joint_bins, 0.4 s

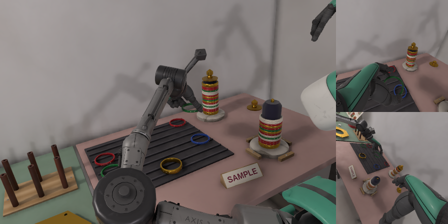R joints 158 51 -64 92 -68 111 -153, 420 -198 365, 0 -1 -100, 87 50 -1, 96, tips 15 -12 123, 21 106 124, 4 106 125, -13 107 122, -28 104 102. L joints 138 60 -88 103 95 -58 60, 637 140 180, 8 -56 -82, -100 -4 -7, 67, tips 18 -12 126, 24 -98 126, 4 -89 126, -10 -40 66, -21 -39 59. Torso joints 57. Base. Camera -43 504 507, 84 -35 -41, -41 -91 -9

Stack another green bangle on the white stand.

129 128 128 127 128 128 128 255 128 128 128 128 128 128 128 128 128 128 128 128 128 128 128 134 103 135 134 147 128 124 137 128 128 128 128 128 128 128 128 128 128 128 128 128 128 128 127 128 128 128
